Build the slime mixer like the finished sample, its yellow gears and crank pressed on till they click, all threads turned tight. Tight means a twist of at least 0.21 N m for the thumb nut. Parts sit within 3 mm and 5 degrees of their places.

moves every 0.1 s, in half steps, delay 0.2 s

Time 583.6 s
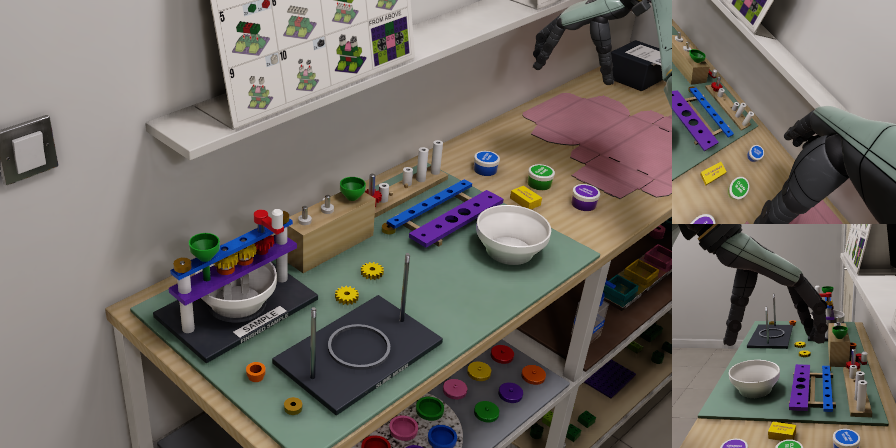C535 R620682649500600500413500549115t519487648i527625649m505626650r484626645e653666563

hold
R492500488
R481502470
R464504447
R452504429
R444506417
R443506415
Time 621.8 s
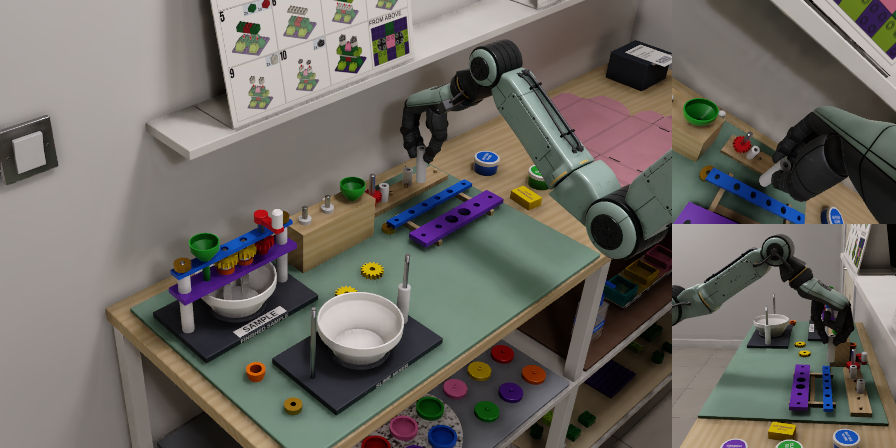C535 R545711613498600503436497577009t519542648i531571650m508570649r486552568e617694532

R460478404497490499500
R460480407499490498500
R460480407499490498500
R461480406497490499500
R460478404498488501500
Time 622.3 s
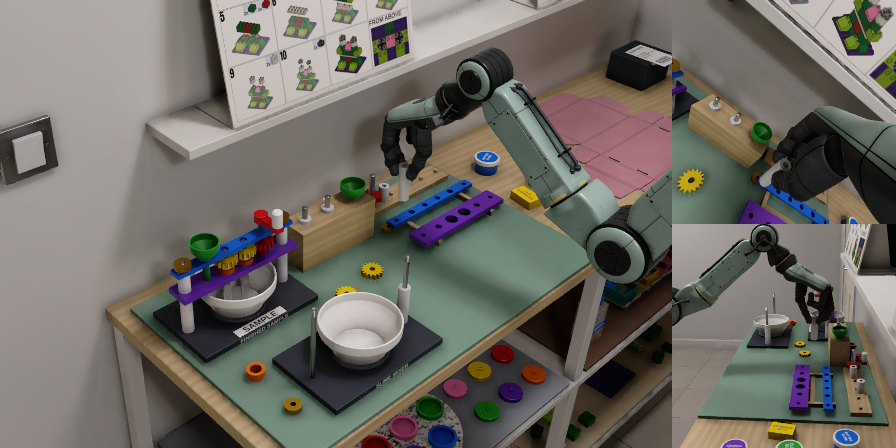C535 R534706587498600503430497571009t519542648i530571650m508570649r486552568e614697522

R461478406498488501500
R460480407497490499500
R460480407499490498500
R461478409500490500500
R462478408498490501500
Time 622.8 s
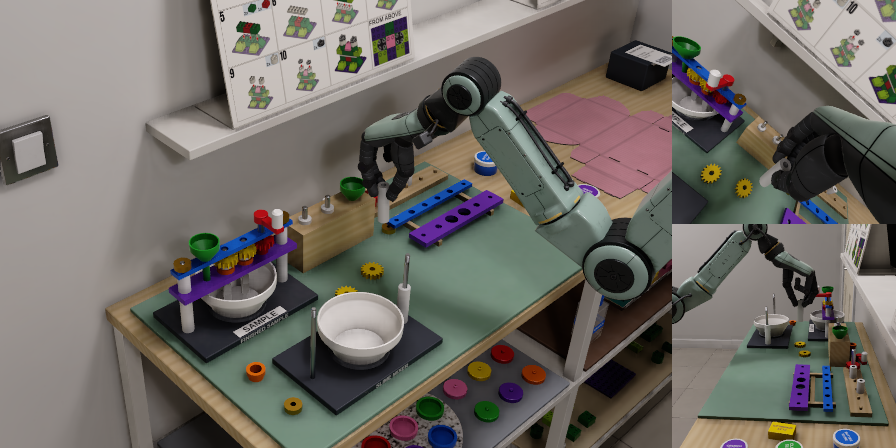C535 R523700561498600502423497564009t519542648i530571650m508570649r486552568e610697514

R462478408498490501500
R462478408500490500500
R461480406499490498500
R461480406497490499500
R461478409498488501500
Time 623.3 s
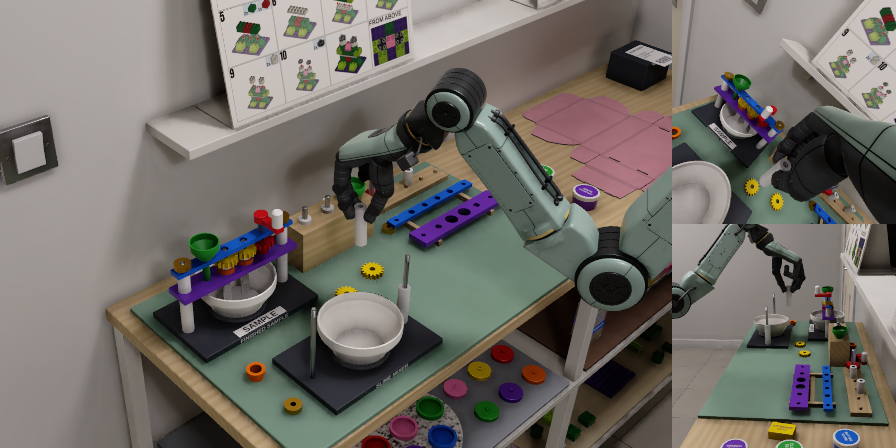C535 R513694536498600502418497557009t519542648i530571650m508570649r486552568e603695506

R461478409498490501500
R462478408498490501500
R462480408500490500500
R463484412500490500500
R468490421500490500500
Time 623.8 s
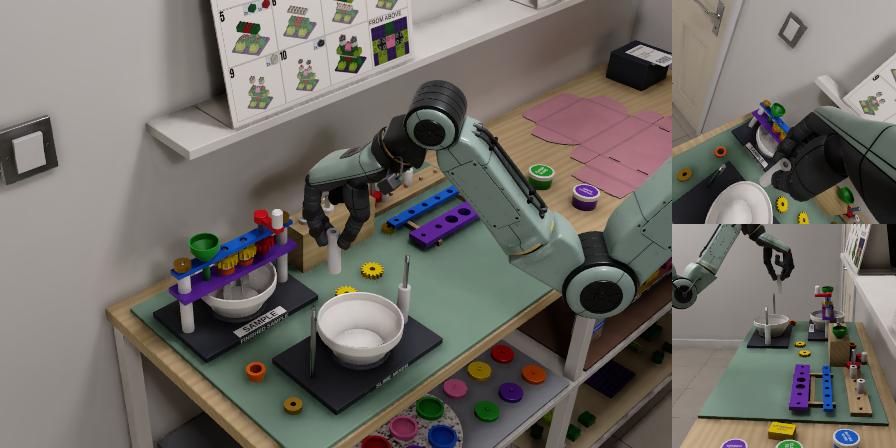C535 R502688510498600502413497548009t519542648i530571650m508570649r486552568e594691497

R479508449
R492526479498498501500
R500522496
hold
hold
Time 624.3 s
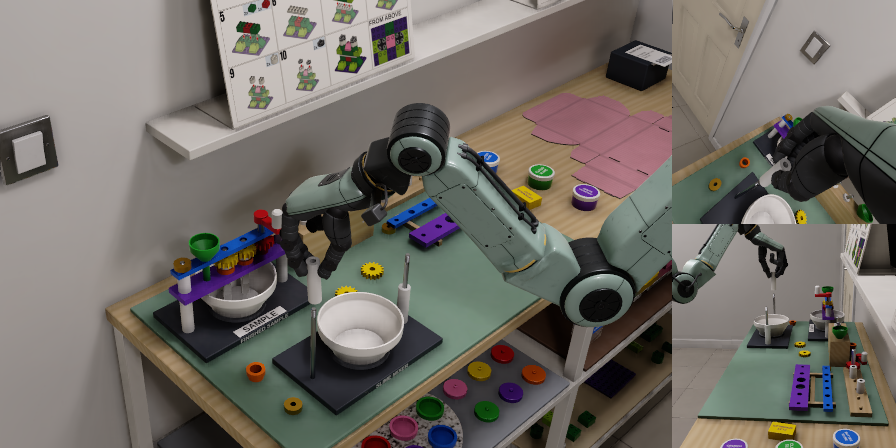C535 R497691498498600502410497544009t519542648i530571650m508570649r486552568e593690492

hold
R501506502498500504500
R502510503495500508500t502510497i499492497
R504512502495500508500
R503514501499500506500
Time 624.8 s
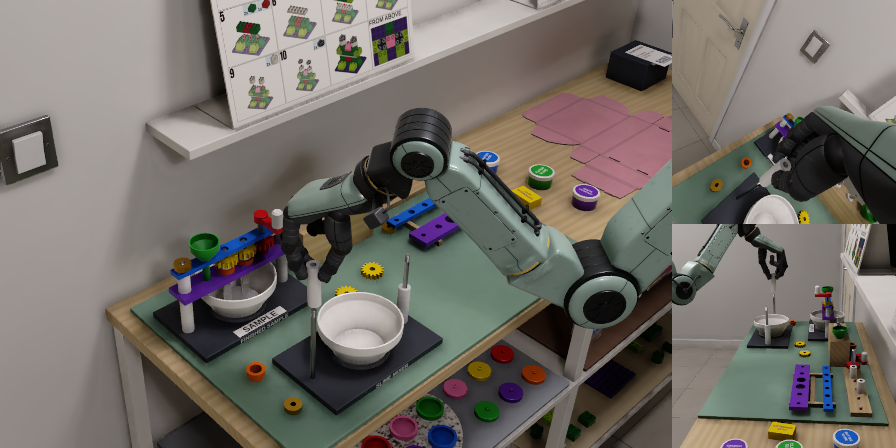C535 R497692498495600500411495544009t519542648i531571650m508570649r486552568e595691492

R500516500
R499514498
R500508500
hold
hold
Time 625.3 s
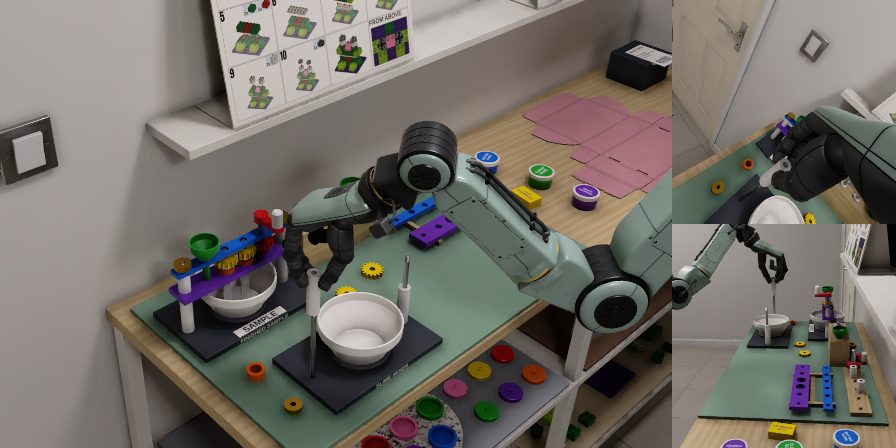C535 R497695498492600499411493544009t519542648i531570650m508570649r486552568e598693493

R500500500
R499504498
R500524500
R500548500
R500570500
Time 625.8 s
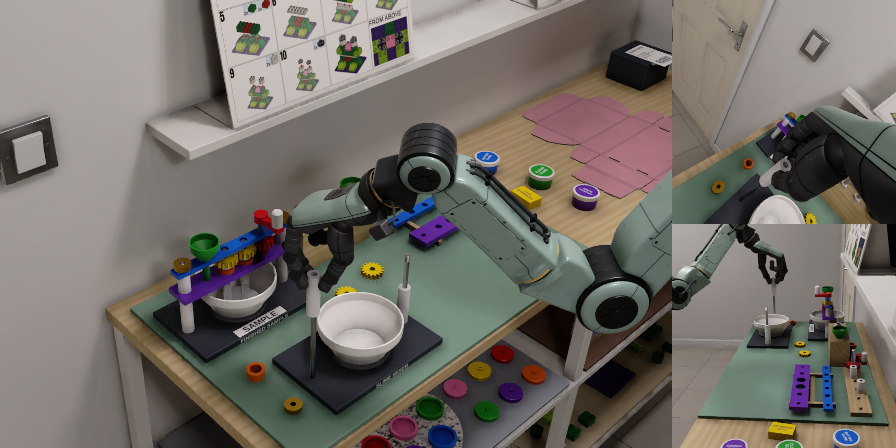C535 R497697498492600499411493544009t519542648i531570650m508570649r486552568e599694493

R500582500
R500586500
R500584500
R501574502
R501556502
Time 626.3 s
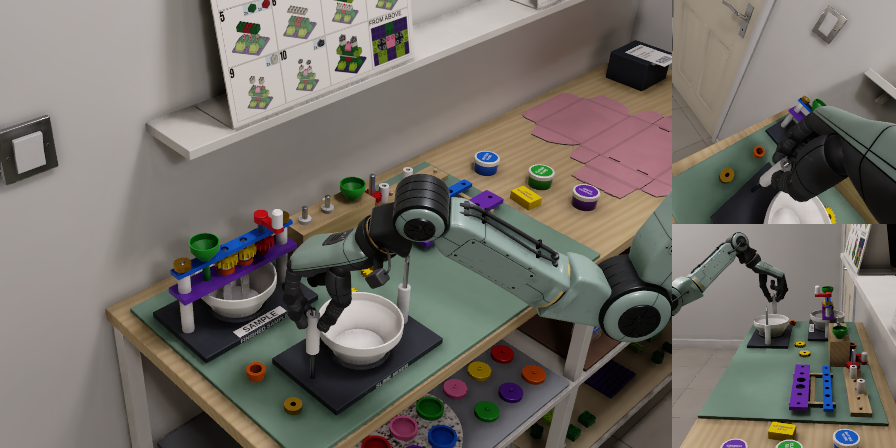C535 R497719498493600499411494544009t519542648i531570650m508570649r486552568e609698493

R500536500
R500520500m500497499
R500510500
hold
hold
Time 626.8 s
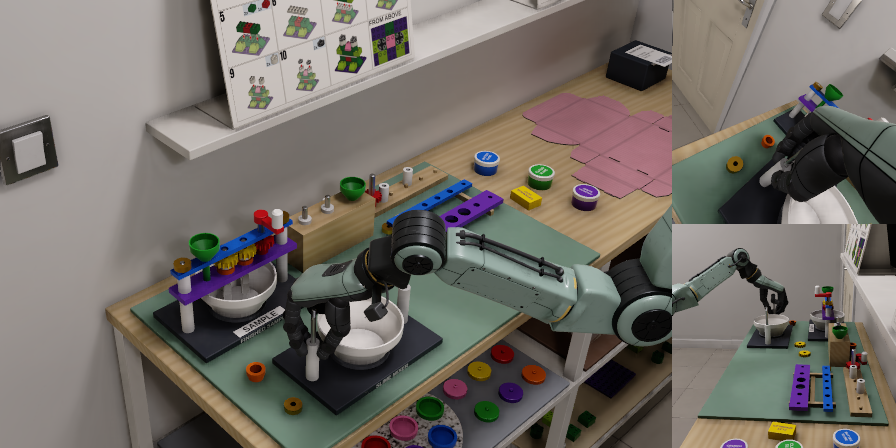C535 R497728499492600499411493544009t519542648i531570650m508570649r486552568e612700493

R500500500t501508498i499495498m500498499
Rt500503499i500498499m500499499
Rt500499500i500501500m500501500
hold
Rt500499500m500501500
Rt500499500i500501500m500501500
Rt500497500i500503500m500503500
Rt501493500i500508500m500508500r500498503
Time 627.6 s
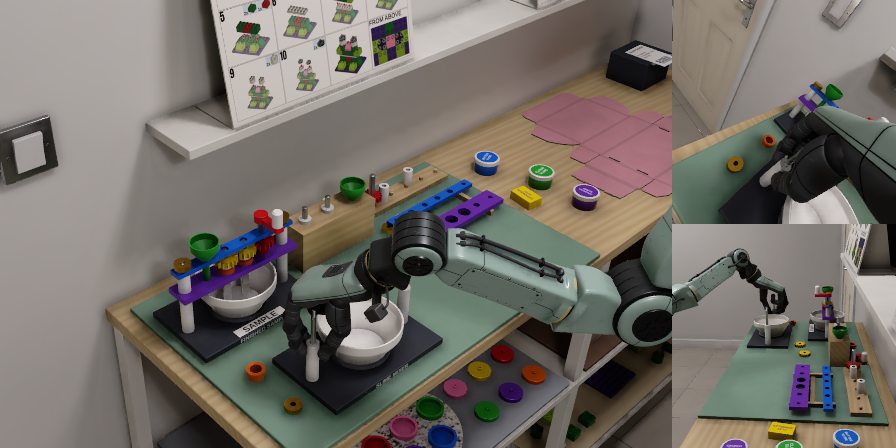C535 R497728499492600499411493544012t519540649i531571650m508571649r486552568e613700493

Rt501491500i499511500m500511500r501497507
R500498500t500489500i500511500m500512501r501497508
R500488500t500489500i500511500m501511501r501499507
R500476500t500489500i500510500m501511500r500500505
R500466500t500488500i500511500m500511500
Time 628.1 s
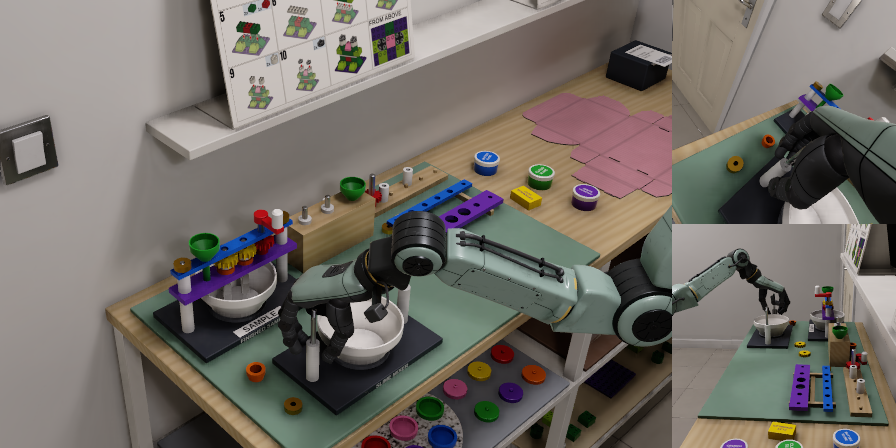C535 R497728499492600499411493544036t519529649i531584650m508584650r487549575e612700493

R504462502t500490500i500509500m500509500r500500502
R514464515t500493500i500506500
R528468532499504498500
R548480553499506498500m500501500
R563490569501508497500
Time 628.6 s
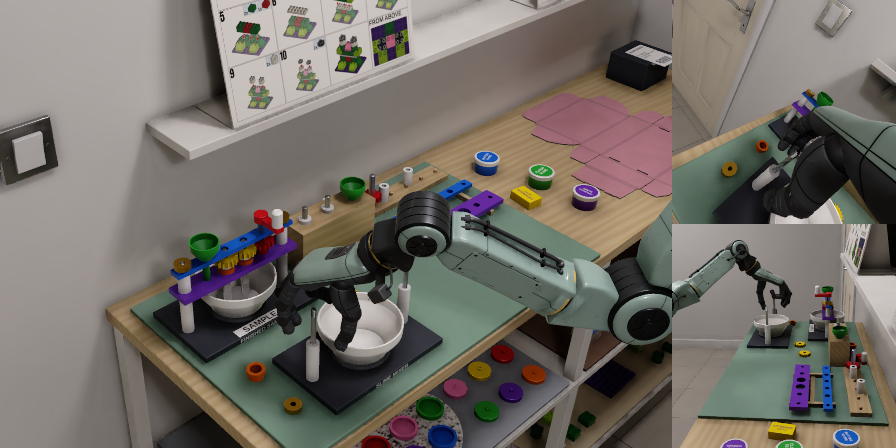C535 R499719501492600499411493545065t519514649i531598650m508598650r487549579e612699494

R573494577501508497500
R574494579501508497500
R571496578501510497500
R571496578501510497500
R569496579501508497500
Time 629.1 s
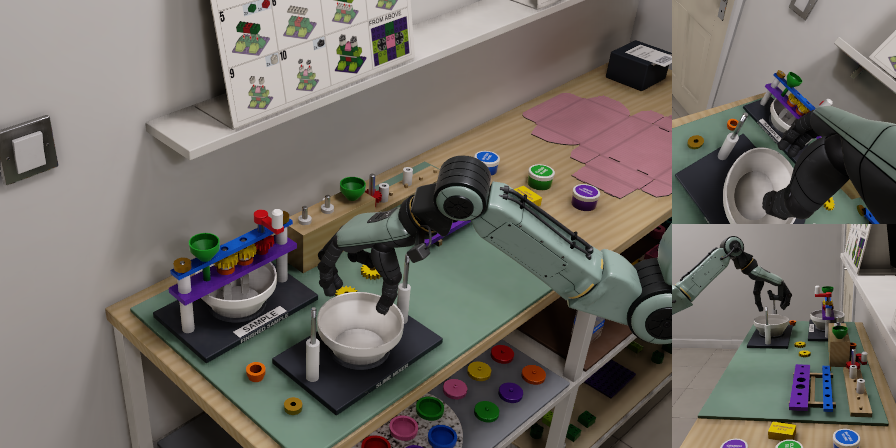C535 R517716520493600499414495551066t519513649i531598650m508598650r487549579e625703498

R566498581502508499500
R564502585502510499500
R560504587501510497500
R554506589501508497500
R551508591502508496500
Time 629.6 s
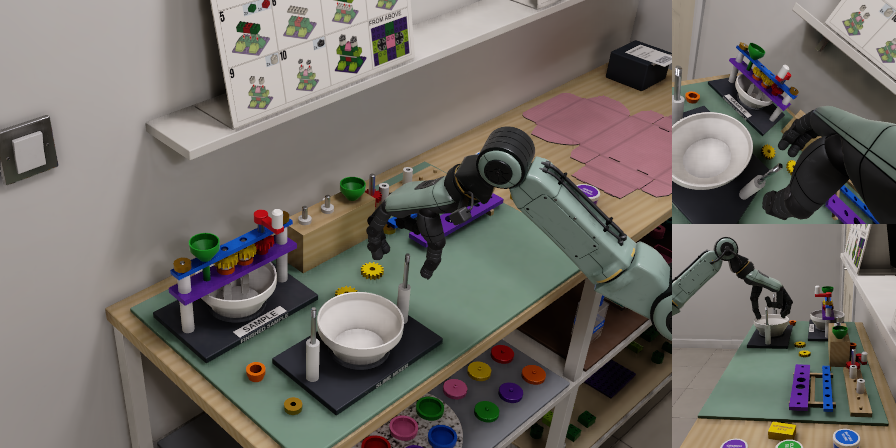C535 R536716542494600500419495558066t519513649i531598650m508599650r487549579e634705500

R548512593502510496500
R544514595502510499500
R541516595502508499500
R539516594502508499500
R538516597502508499500
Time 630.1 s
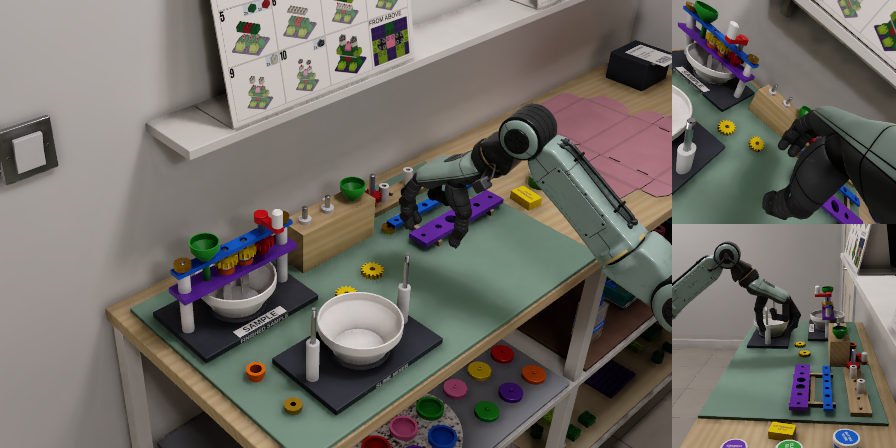C535 R549719568496600500424497565066t519513649i531598650m508599650r487549579e635704505

R538518597502508496500
R538516597502508496500
R537516595502508499500
R534520590502508499500
R532526579502508499500
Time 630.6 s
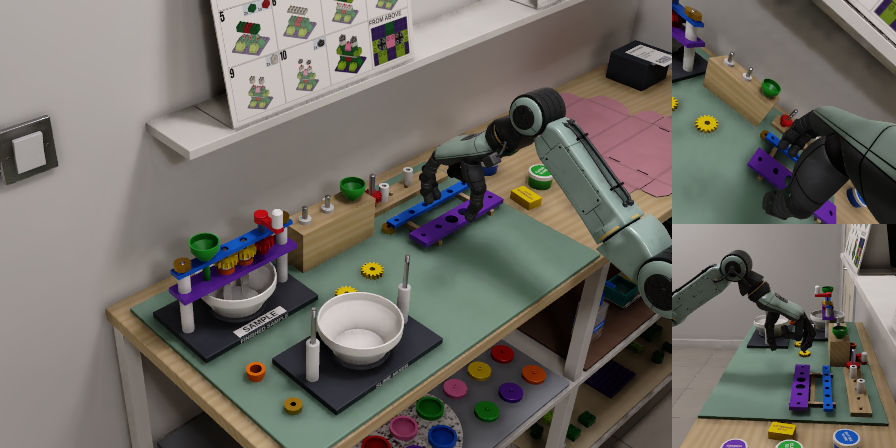C535 R560723594498600501428498570066t519513649i531598650m508599650r487549579e632703515

R520532549
R507536519
R501524502
hold
hold
